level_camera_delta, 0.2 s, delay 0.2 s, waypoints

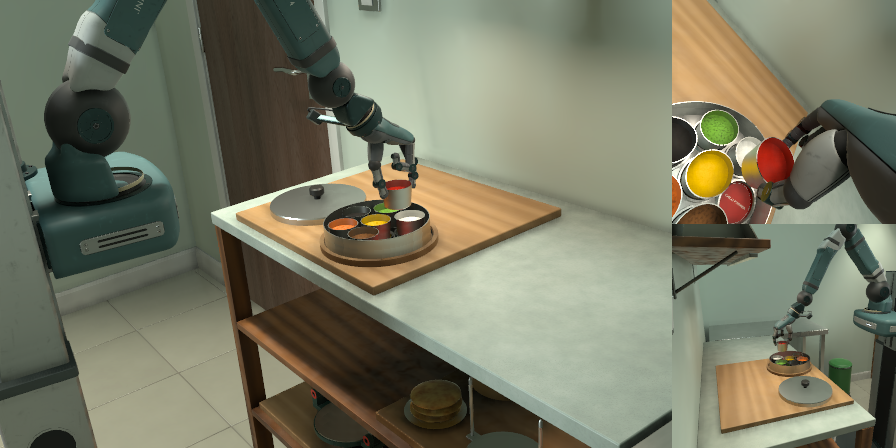R 62 474 1309, 5 100 -6, 83 -1 56, 31, tips 15 16 124, 15 78 125, 6 45 63. Camera 606, -4 38 92, 99 10 0

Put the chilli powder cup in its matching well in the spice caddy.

R495520466499505501485t501521496i501480496m500500500
